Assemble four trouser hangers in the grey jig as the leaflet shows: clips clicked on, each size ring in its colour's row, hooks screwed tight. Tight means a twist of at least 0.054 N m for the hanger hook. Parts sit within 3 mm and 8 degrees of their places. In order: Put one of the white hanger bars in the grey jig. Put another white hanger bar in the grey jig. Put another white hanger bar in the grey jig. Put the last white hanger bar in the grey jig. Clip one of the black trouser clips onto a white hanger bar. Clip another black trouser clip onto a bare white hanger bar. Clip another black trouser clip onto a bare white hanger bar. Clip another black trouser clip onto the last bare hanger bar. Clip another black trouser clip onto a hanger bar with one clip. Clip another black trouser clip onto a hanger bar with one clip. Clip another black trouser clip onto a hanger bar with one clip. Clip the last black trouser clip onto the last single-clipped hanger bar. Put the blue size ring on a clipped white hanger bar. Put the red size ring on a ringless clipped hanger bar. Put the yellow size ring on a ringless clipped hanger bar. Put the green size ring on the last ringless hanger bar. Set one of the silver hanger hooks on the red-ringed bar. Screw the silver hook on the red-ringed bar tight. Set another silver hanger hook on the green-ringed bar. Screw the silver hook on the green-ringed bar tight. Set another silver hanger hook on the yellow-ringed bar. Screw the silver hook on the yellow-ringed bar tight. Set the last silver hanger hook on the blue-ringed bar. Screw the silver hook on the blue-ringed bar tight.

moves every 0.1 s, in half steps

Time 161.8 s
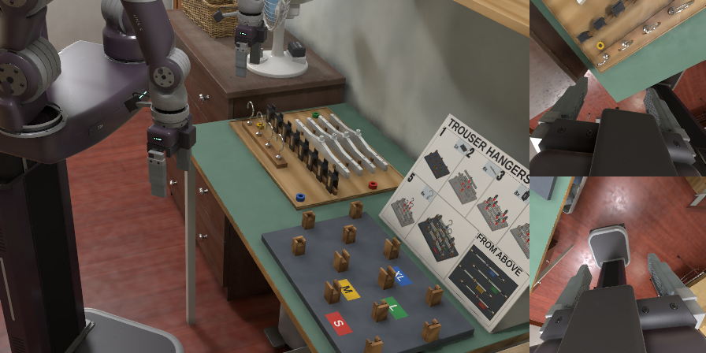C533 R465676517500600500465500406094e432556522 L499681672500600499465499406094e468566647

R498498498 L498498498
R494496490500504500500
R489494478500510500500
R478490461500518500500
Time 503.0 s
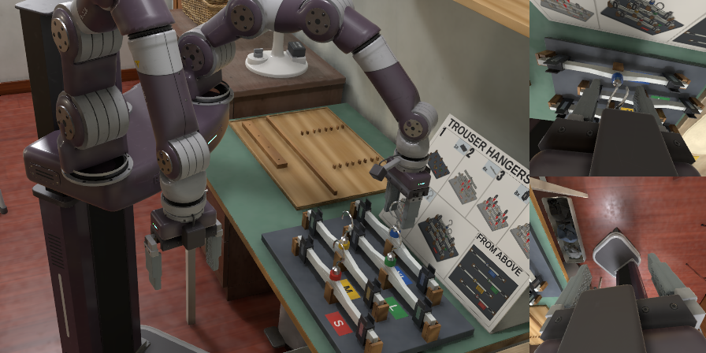C533 R476685459500600500414500449094e452567486 L582704533500600500547500412056e536602560

L497498501500394500500
L497498501500396500500
L499498502500396500500
L499498502498394499500
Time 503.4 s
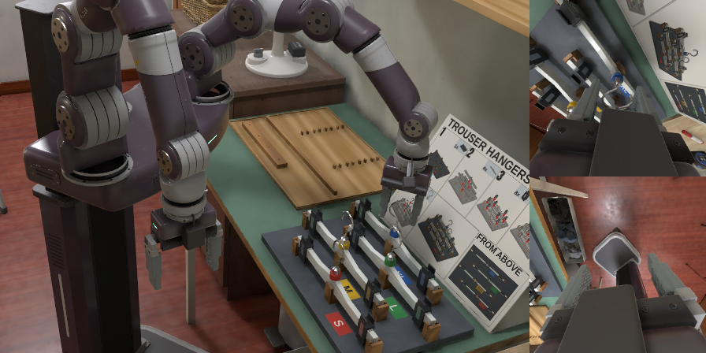C533 R476685459500600500414500449094e452567486 L582704533499600500596501470056e536602560

L499498502498394499500
L497498501500396500500
L497500501500396500500
L498500499500394500500
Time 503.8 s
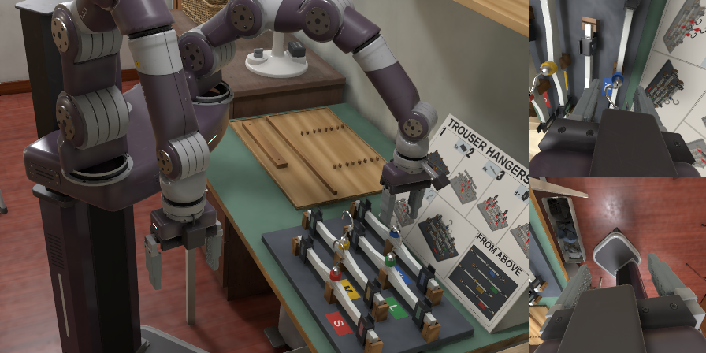C533 R476685459500600500414500449094e452567486 L582704533499600499593501537056e536602560

L499498502500402500500
L499498502500438500500
hold
hold
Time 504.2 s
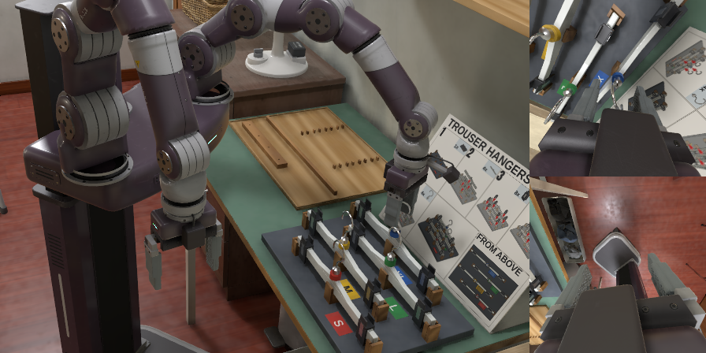C533 R476685459500600500414500449094e452567486 L582704533499600499565501576056e536602560

L497498501500500500460
L497498501500500500460
L499498502500500500460
L499498502500502500474
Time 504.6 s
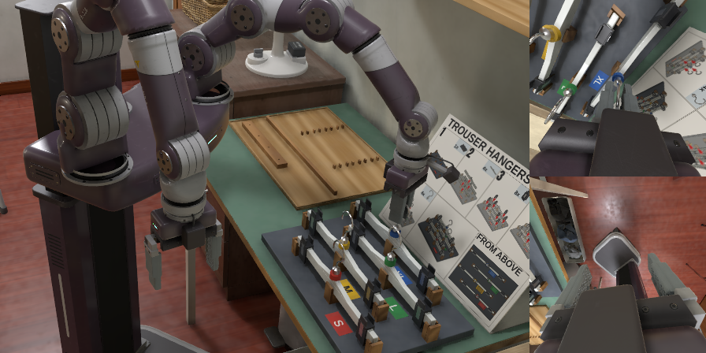C533 R476685459500600500414500449094e452567486 L582704533499600499565501576011e536602560

hold
hold
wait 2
L497498501500544500500
L497498501500590500500
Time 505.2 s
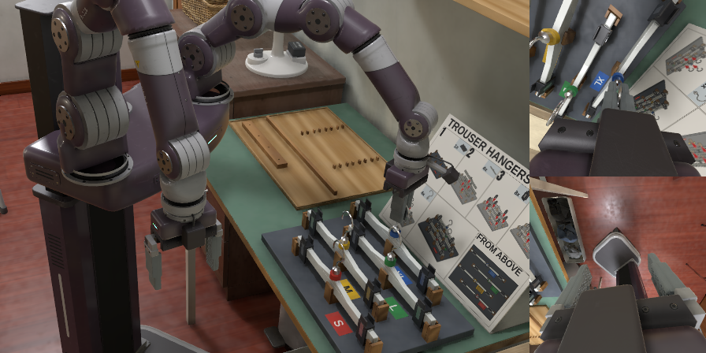C533 R476685459500600500414500449094e452567486 L582704533499600499574501567007e536602560

L499498502500610500500
L499498502498612499500
L499498502498612499500
L497498501500610500500
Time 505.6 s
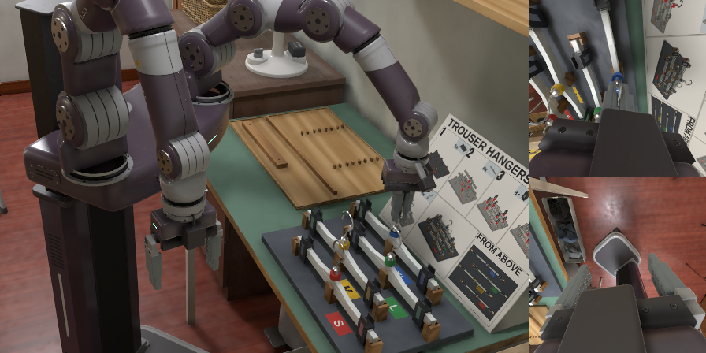C533 R476685459500600500414500449094e452567486 L582704533499600499600501491007e536602560

L498498499500610500500
L500498500500612500500
L499498502500612500500
L497500501500610500500
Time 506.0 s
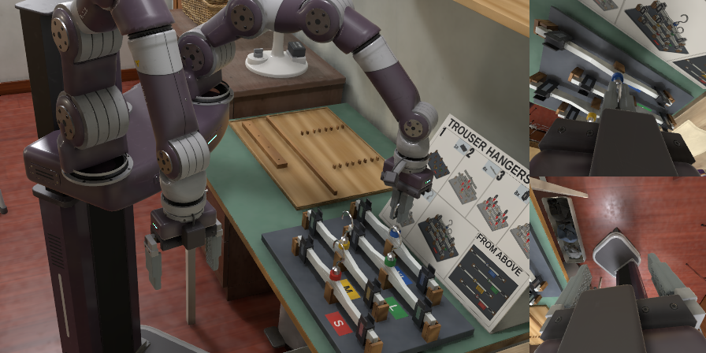C533 R476685459500600500414500449094e452567486 L582704533499600500569500427007e536602560

L497500501500610500500
L497498501500612500500
L499498502500612500500
L499498502500612500500
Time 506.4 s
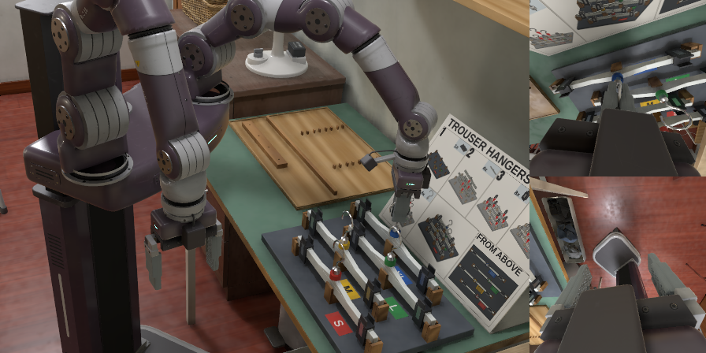C533 R476685459500600500414500449094e452567486 L582704533499600499493499400007e536602560

L499498502500612500500
L497498501500608500500
L498498499500588500500
L500498500501566498500
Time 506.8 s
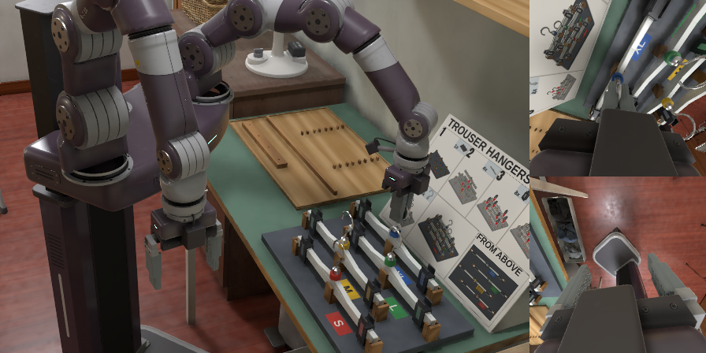C533 R476685459500600500414500449094e452567486 L582704533499600499424499435007e536602560

L499498502501544498500
L499498502500530500500
L497498501500520500500
L497498501500512500500
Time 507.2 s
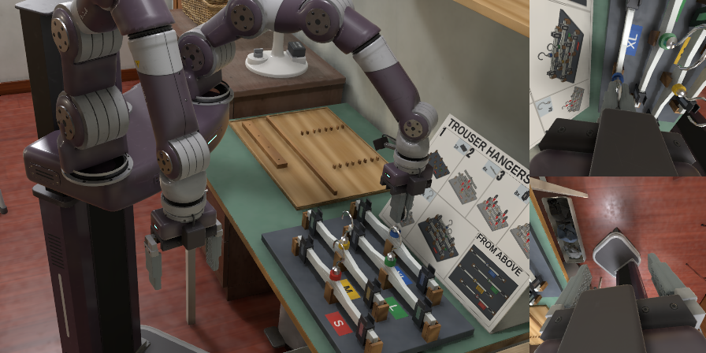C533 R476685459500600500414500449094e452567486 L582704533499600500408499462007e536602560

hold
hold
L499498502500504500521
hold
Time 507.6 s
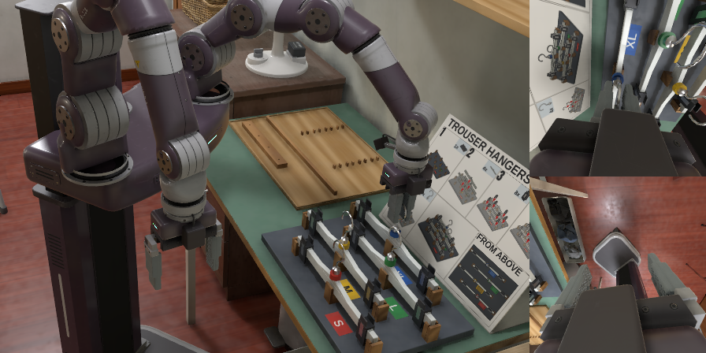C533 R476685459500600500414500449094e452567486 L582704533499600500407499463028e536602560

hold
hold
L497496501
L497480501
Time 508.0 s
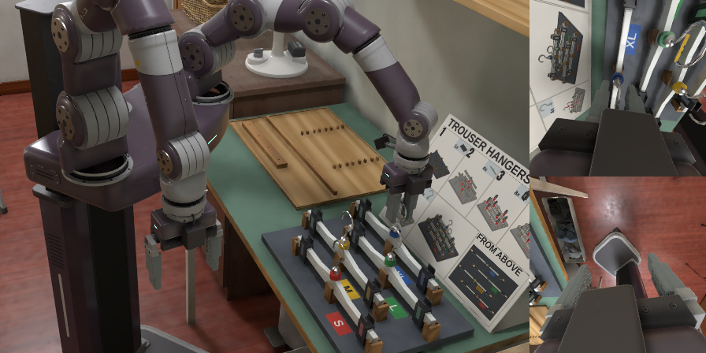C533 R476685459500600500414500449094e452567486 L582704533499600500407499464028e536602560

L497460501
L497442501
L491434505500500500526
L465436519
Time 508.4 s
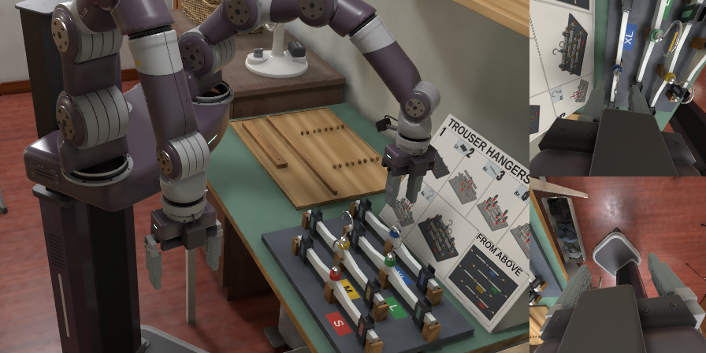C533 R476685459500600500414500449094e452567486 L581692534500600499407500464053e532595562

L435444537500500500540
L415454547500500500529
L412464548501500503514
L431476537501500503500
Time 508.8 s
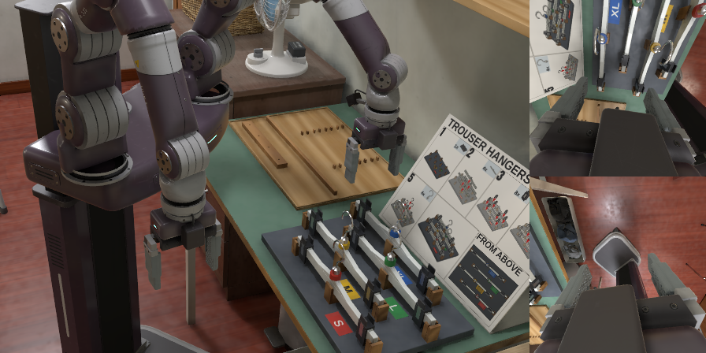C533 R476685459500600500414500449094e452567486 L564683543500600499407500464094e520580568

L456486524
L477494512
hold
hold
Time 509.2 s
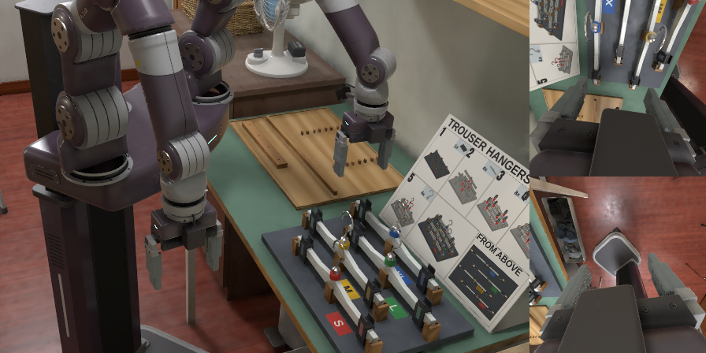C533 R476685459500600500414500449094e452567486 L560682545500600500407499464094e516577570

hold
hold
hold
L499498502
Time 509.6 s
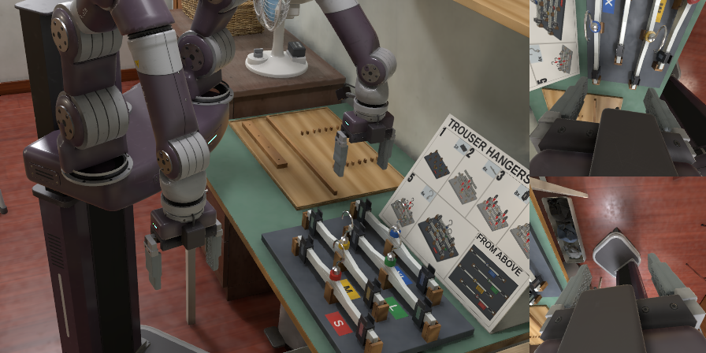C533 R476685459500600500414500449094e452567486 L560682545499600500407499464094e516577570

hold
hold
hold
hold
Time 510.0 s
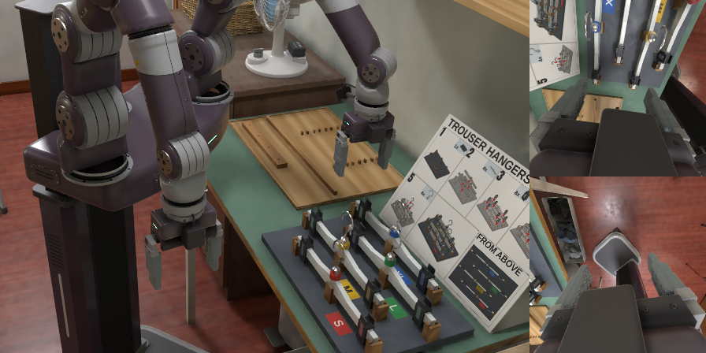C533 R476685459500600500414500449094e452567486 L560682545499600500407499464094e516577570

done
